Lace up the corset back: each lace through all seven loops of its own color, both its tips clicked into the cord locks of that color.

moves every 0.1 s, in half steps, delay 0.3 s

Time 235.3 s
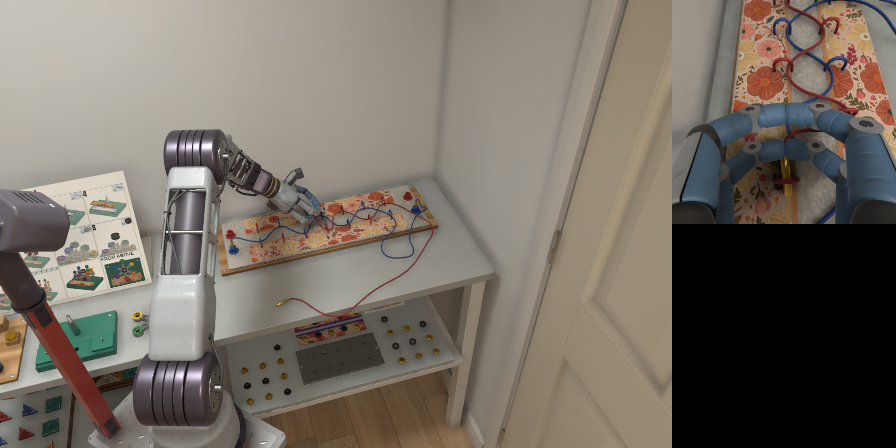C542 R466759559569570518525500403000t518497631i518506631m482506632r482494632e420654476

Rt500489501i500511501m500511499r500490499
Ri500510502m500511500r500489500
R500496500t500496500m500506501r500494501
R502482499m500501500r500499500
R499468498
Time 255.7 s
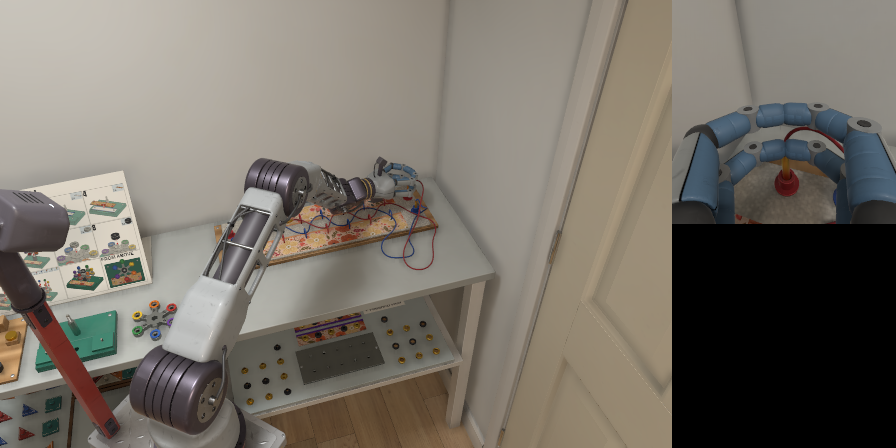C542 R537747578584517552553500415000t518496631i518505631m482506632r482495632e455676479

hold
hold
hold
hold
hold
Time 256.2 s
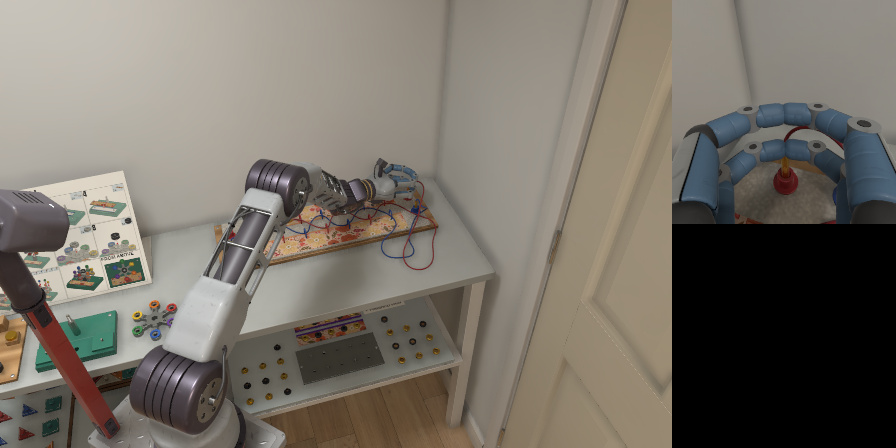C542 R538748577584517552553500415000t518496631i518505631m482506632r482494632e455677479

R500512500
R500516500
R500520500
R499524498
R499526498
R502526499
R502524499
hold
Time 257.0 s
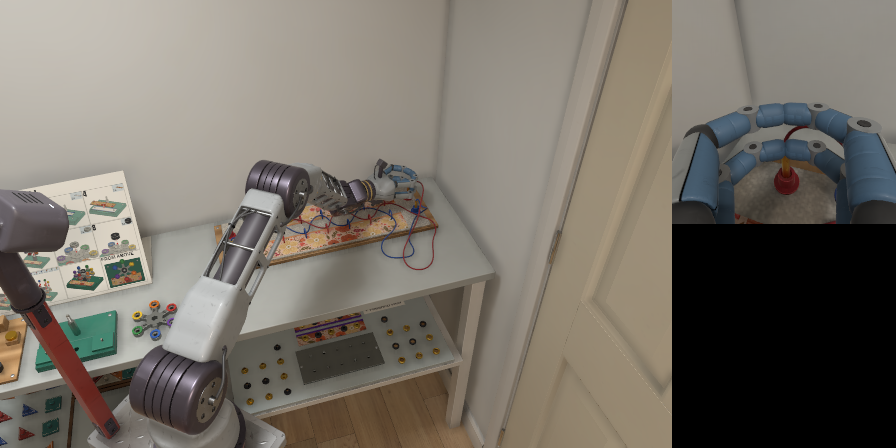C542 R538749578584516552552500415000t518496631i518505631m482506632r482494632e455678479

hold
R500524497
R499526496
hold
R499526496
R500520497
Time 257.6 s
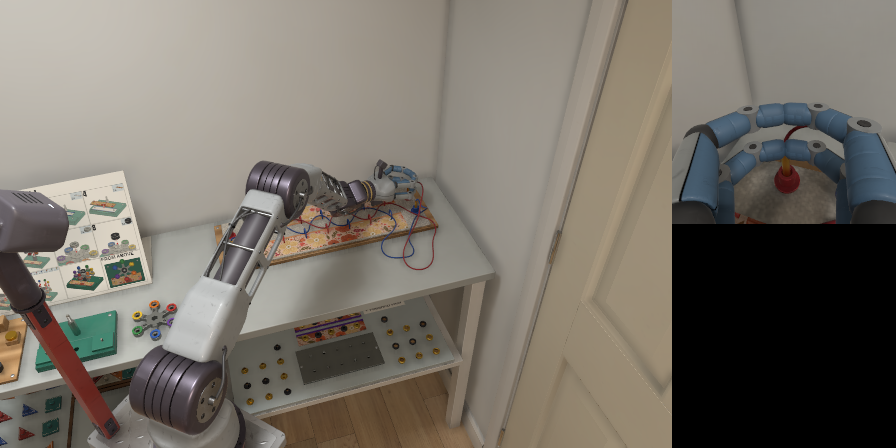C542 R538749578584516552552501415000t518496631i518505631m482506632r482494632e455678479

R500520497
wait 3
R500518497
R502508499t500518484i500472474m500471473r500529473
R502498499t500506493i500487488m500486487r500514487
R502496499t500493500i500505498m500504497r500496497
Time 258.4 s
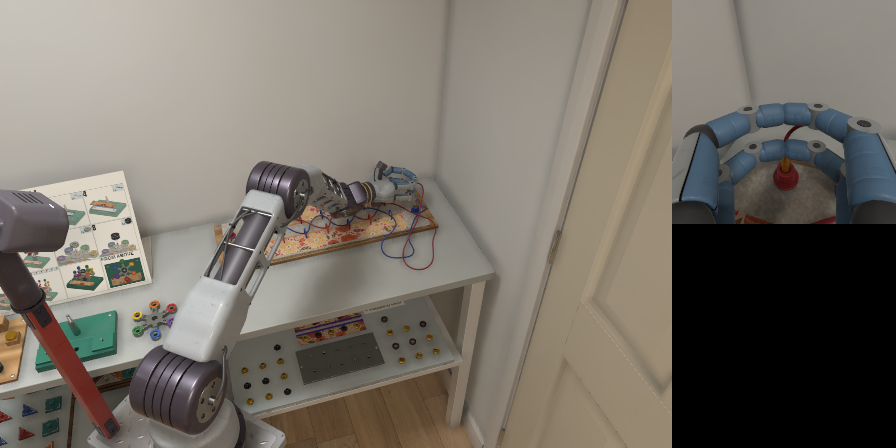C542 R537750577584516552552501415000t518496631i518505631m482506632r482494632e456679479

Rt500489501i500512500m500510499r500490499
R500498500i500511501m500511500r500489500
R497496500r500490501
R492486496m500503500r500497500
R488478492
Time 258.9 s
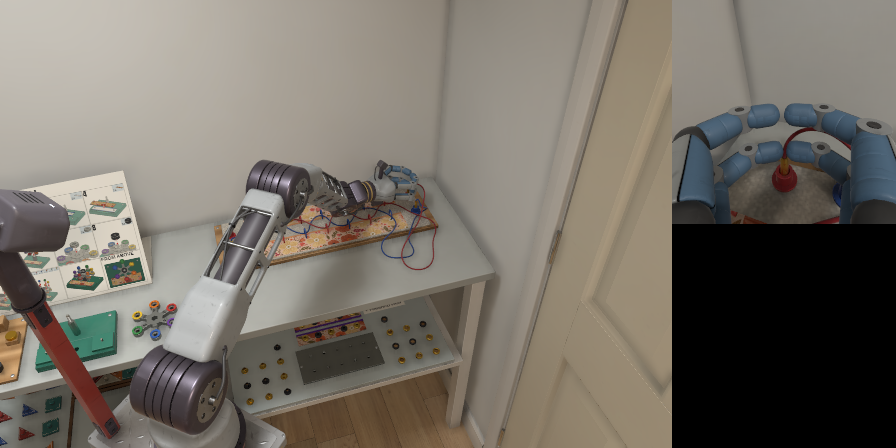C542 R538750577584517552553500415007t518487631i518511630m482512630r482489630e456678479

R484466490m500499500
R485462491r500501500
R491474495t500500499
hold
hold
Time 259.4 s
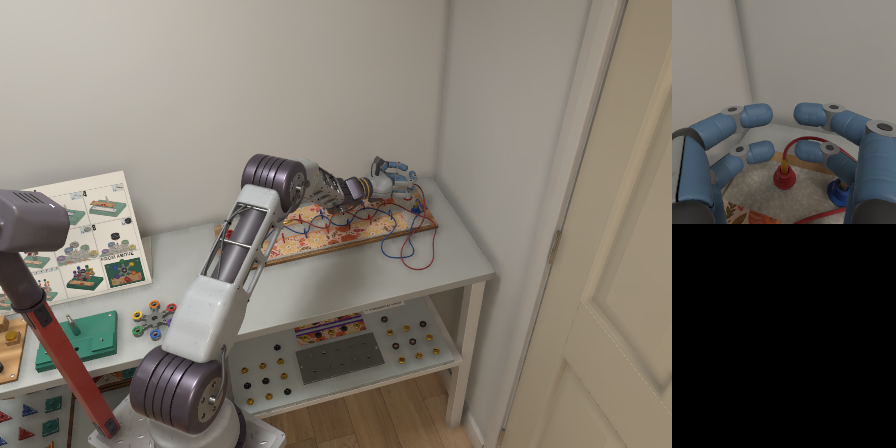C542 R535744575584517552553500415016t518484631i518516631m482517630r482483630e454673478

hold
R476494496498504504500
R448490490495506509500
R416486485490510516500
R404492479488512520500
R390494478487512523500
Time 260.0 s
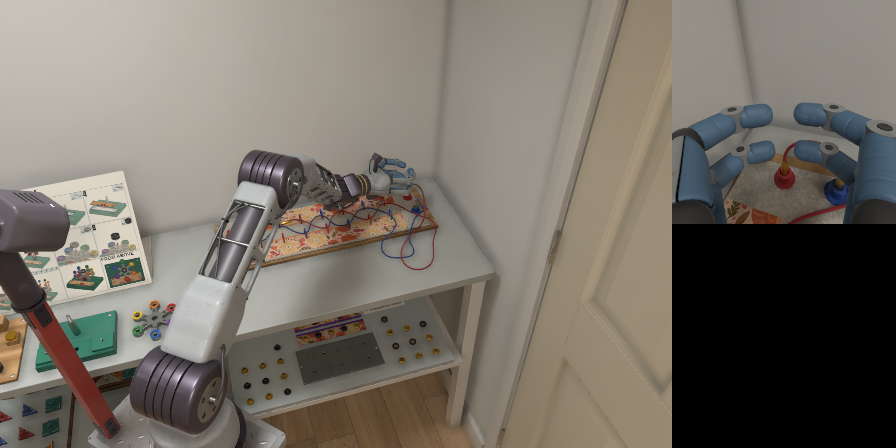C542 R534742575584517552552500415016t518484630i518516631m482516630r482484630e452669477

R392502474487514523500
R392506474487514523500
R392510474489514524500
R392510474490512523500
R394510472490512523500
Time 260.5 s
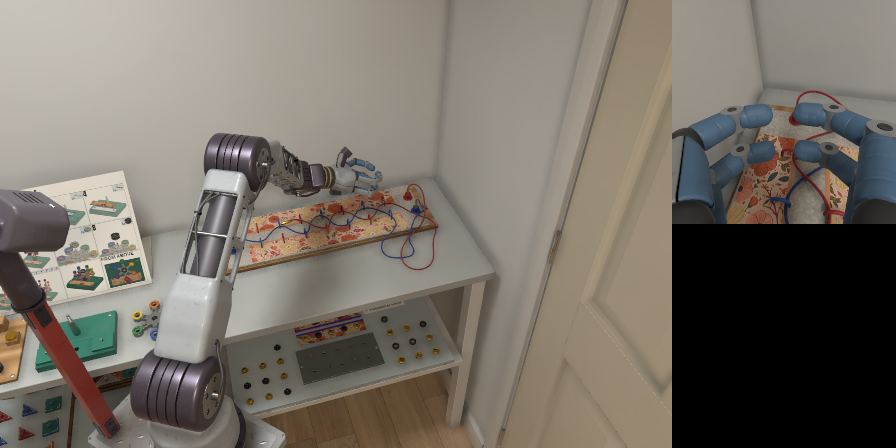C542 R508740569584536541544500410016t518484630i518516631m482516630r482484630e437656474

R394508472490512523500
R394510472492514525500
R395512474492514525500
R400520475492512525500
R424530482494508518500
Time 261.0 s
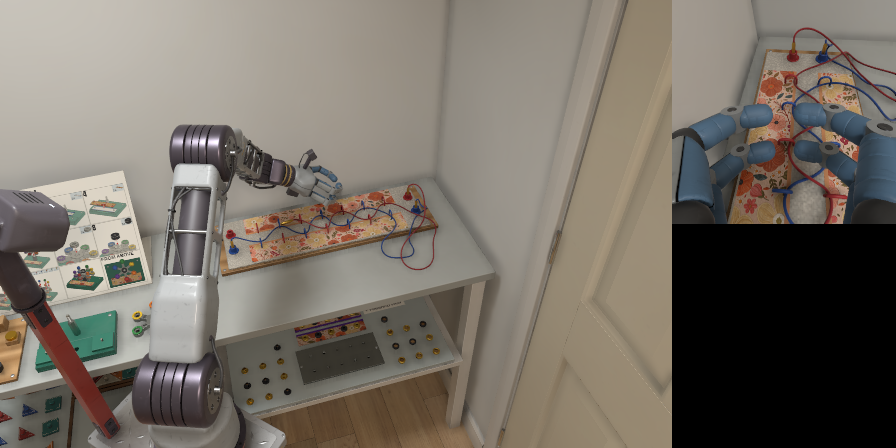C542 R480743562578556528534500406016t518484630i518516631m482516630r482484630e423648472

R454542488496506511500
R479544493
R493532498
R498518501
R501506502
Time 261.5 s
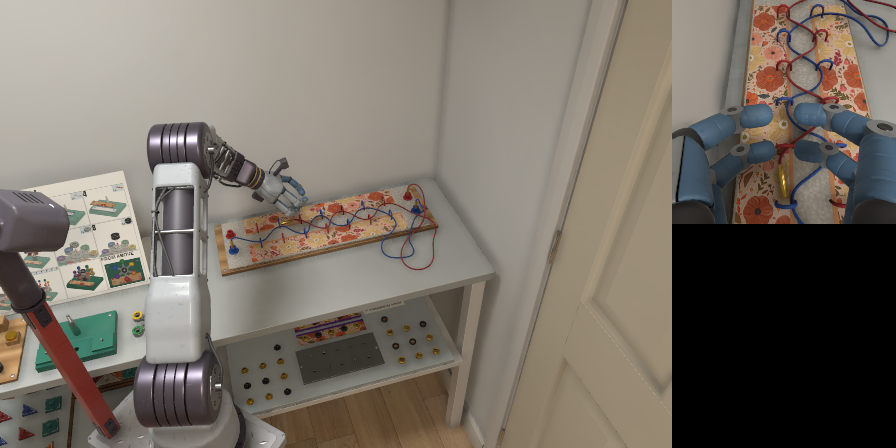C542 R458750556569570518525500403016t518484630i518516631m482516630r482484630e414647471

hold
hold
R499516506
R497532512t500501500i500498499m500499500r500501500
R499536511t500505500i500495499m500496500r500505500
R498524504i500495500
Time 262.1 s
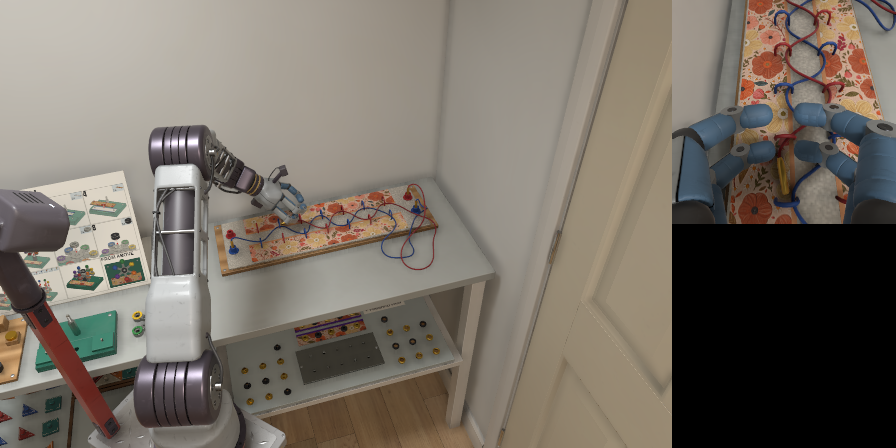C542 R457755556569570518525500403016t518484630i518516631m482516630r482484630e414650473

R500514500t500504500i500495500m500496500r500505500
Rt500503500i500496500m500496500r500505500
R500502500t500503500i500495500m500496500r500505500
Rt500503500i500495500m500496500r500505500
Rt500504500i500495500m500495500r500504500
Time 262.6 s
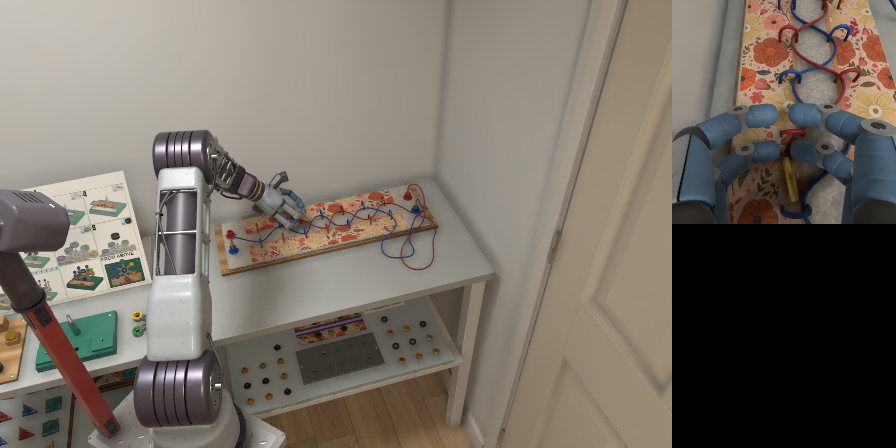C542 R457761558569570518525500403006t518489630i518511630m482513630r482489630e414655476

Rt500504500i500495500m500495500r500505500
Rt500504500i500495500m500495500r500505500
Rt500505499i500494499m500494499r500503499
Rt500506499m500499499r500501499
Rr500501498
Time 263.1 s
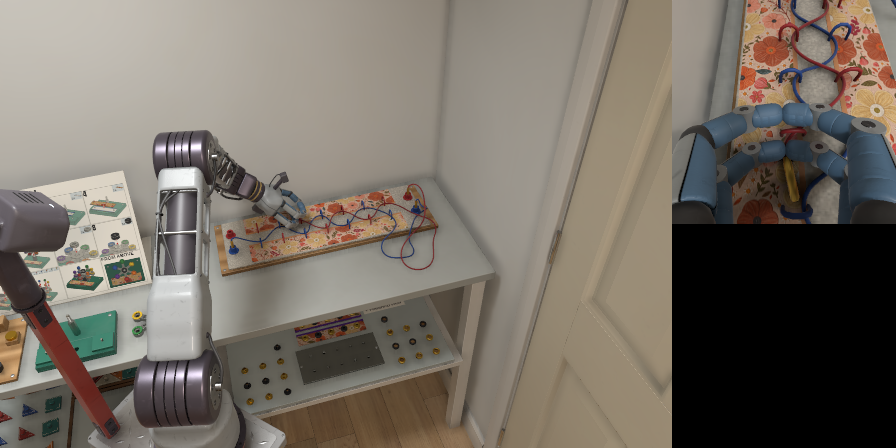C542 R456761558569570518525500403000t518493631i518506631m482508631r482493631e414655476

Rt500504496i500493495m500494496r500506496
R500500500t500510491i500482487m500483489r500517489
R499490498t500518485i500472476m500473480r500527479
R498478494t500522480i500467467m500468470r500533469
R505474471i500468468m500468470
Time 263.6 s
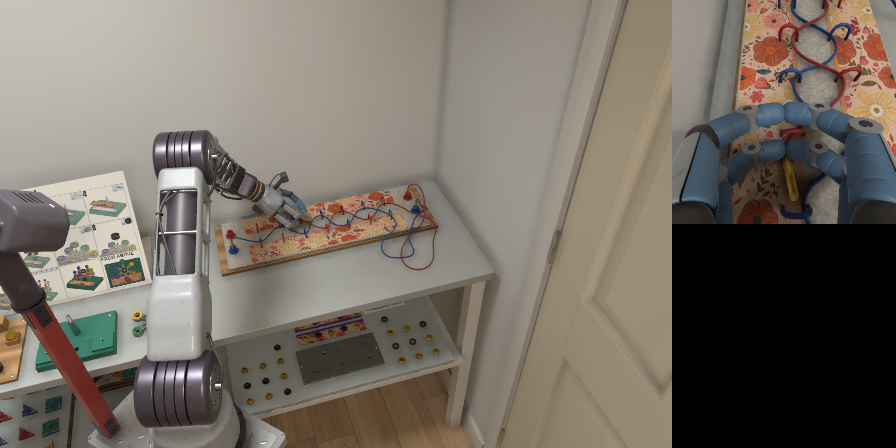C542 R456761558569570518525500403000t518494633i518506633m482508632r482493632e414655476

R513478443i500468469
R519486434m500468471r500532470
R517498438
R518504442
R517502438
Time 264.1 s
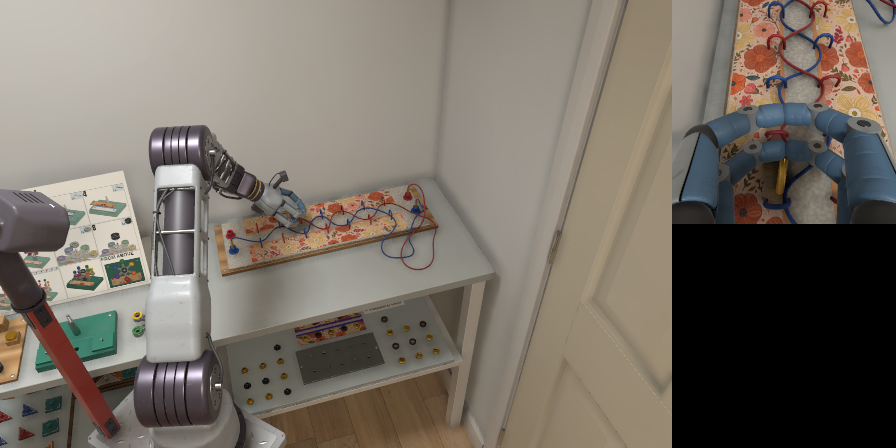C542 R458757552569570518525500403000t518495631i518504631m482507631r482495631e414648472

R521500424
R521496417
R510482461m500469470r500532469
R497468518
R485470558
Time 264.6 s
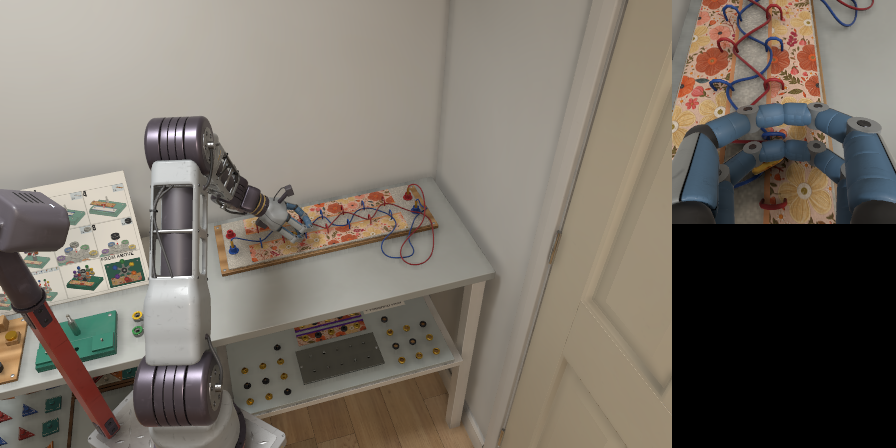C542 R462757536569570518525500403000t518495631i518504631m482506631r482494632e417640465

R483480562
R488492543
hold
hold
hold
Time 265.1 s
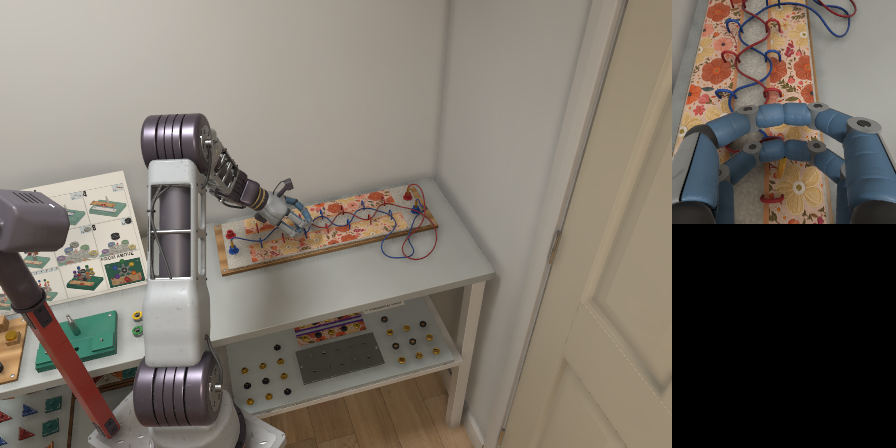C542 R461751539569570517525500403000t518495631i518504631m482506631r482494632e416638463

hold
hold
hold
hold
hold
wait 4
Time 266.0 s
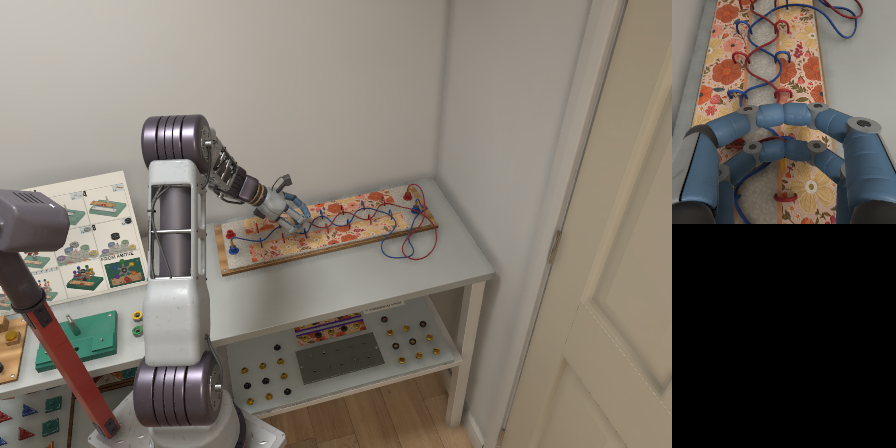C542 R461751541569570518525500403000t518495631i518504631m482506631r482494632e416639464

hold
R489500493
R476502486
R470504485
R474510490
R481516495
R490520497
R503518500
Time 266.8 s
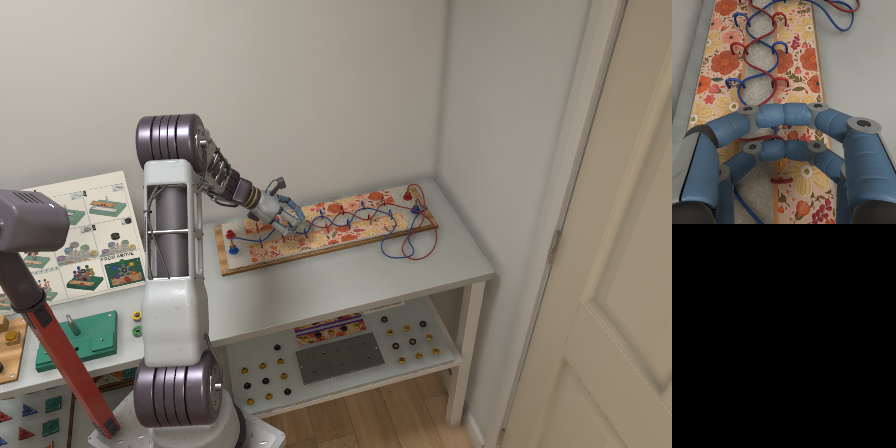C542 R457751539569570518525500403000t518495631i518504631m482506631r482494632e414638463

R510512503
R514512504
R512514503
R507518502
R498516501
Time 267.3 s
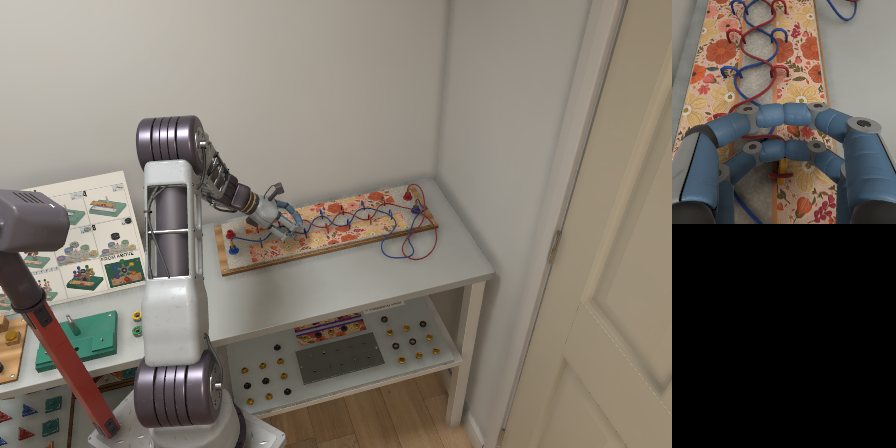C542 R456756538569570518525500403000t518495631i518504631m482506631r482494632e413640465

R486514501
R476508499t500521482i500468470m500469471r500532470
R480508498t500514487i500476479m500476480r500524479
R490508497t500500496i500495493m500494493r500506493
R496508498t500490501i500510499m500508499r500492499
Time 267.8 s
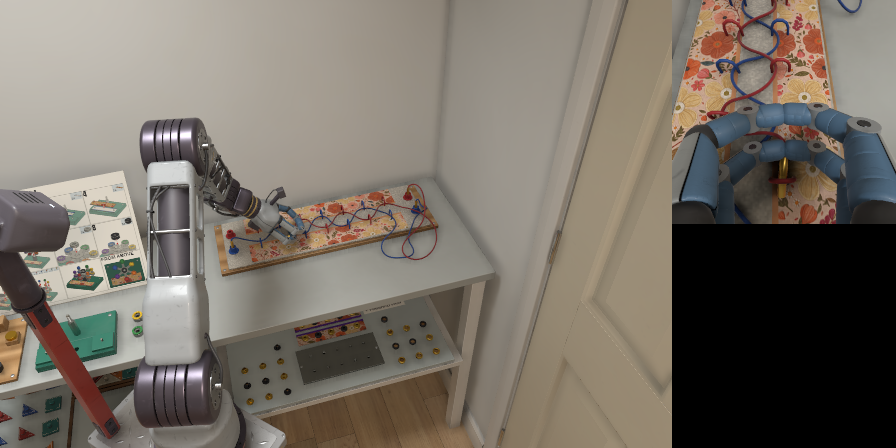C542 R455759539569570518525500403000t518495631i518504631m482506631r482494632e413642467

Rt500490501i500512500m500510499r500490499
Rm500511500r500489500
R501498502m500505501r500494501
R500482503r500498501
R498468501
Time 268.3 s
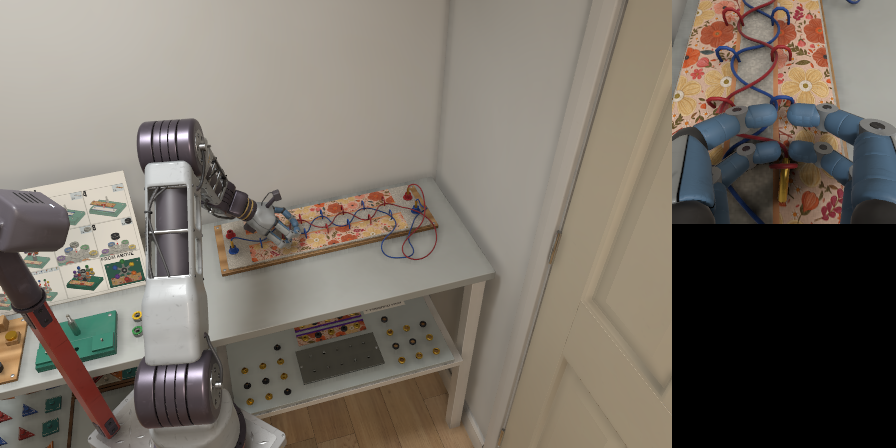C542 R453761538569570517525500403007t518487630i518511630m482511630r482489630e412643468

R488466497r500501500
R476478496
R469494494
R471510492
R482512494
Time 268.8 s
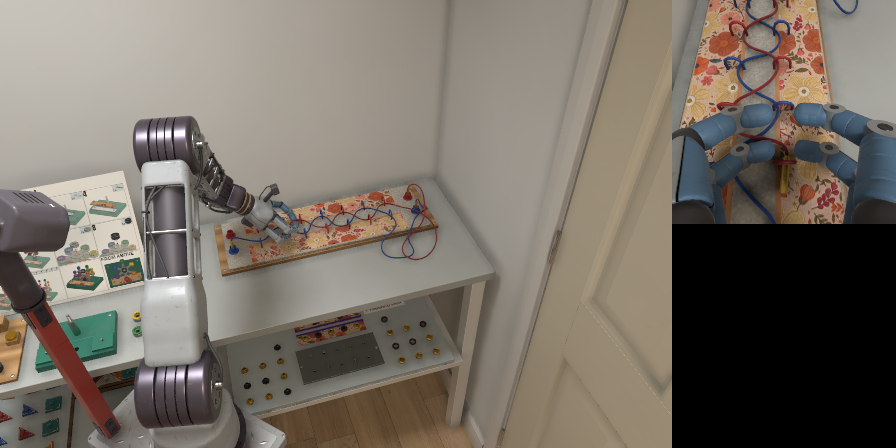C542 R451755538569570518525500403016t518484631i518516631m482516631r482484631e411640465

hold
hold
hold
R500510500
R500520500t500502500i500498500m500498500r500502500
R500524500t500505500i500495500m500495500r500505500
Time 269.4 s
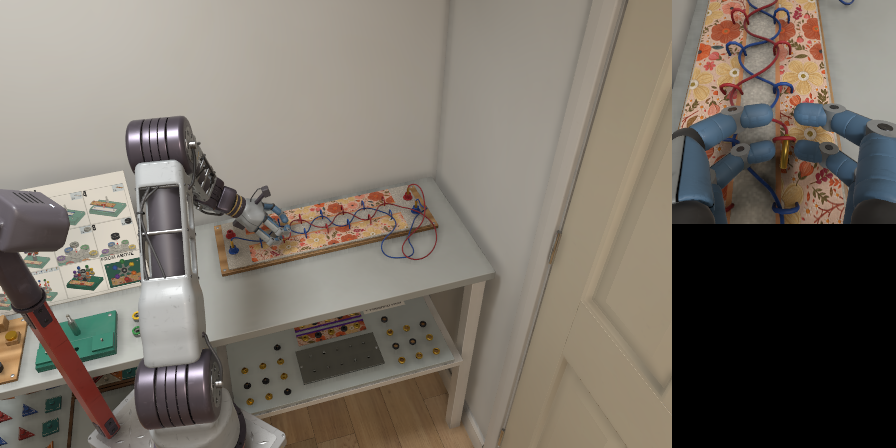C542 R447756537569570518525500403016t518484631i518516631m482516631r482484631e408640465

R498520501m500495500r500505500
R498514501t500504500i500495500m500495500r500505500
Rt500503500i500495500m500495500r500505500
Rt500503500i500495500m500495500r500505500
Rt500504500i500495500m500495500r500506500
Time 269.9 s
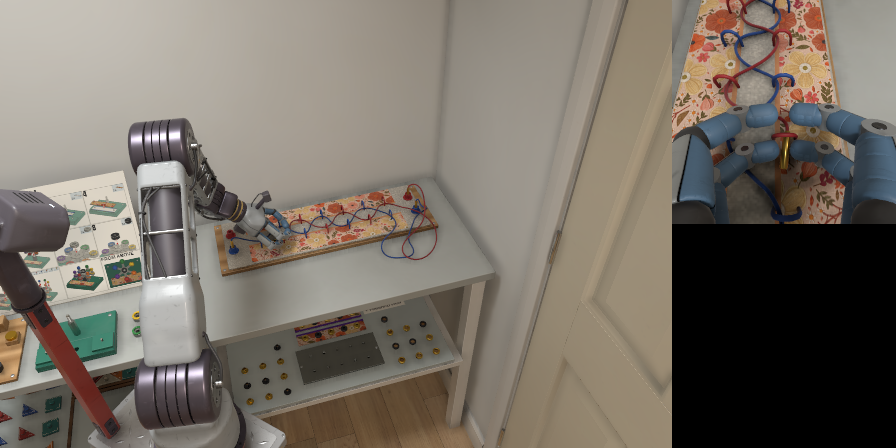C542 R446761537569570517525500403007t518489631i518512631m482512631r482488631e408643467

Rt500504500i500496500m500500499r500500499
Rt500500499i500499499m500498498r500502498
Rt500500498i500497498m500495497r500505497
hold
Rt500505497i500492495m500490494r500510494
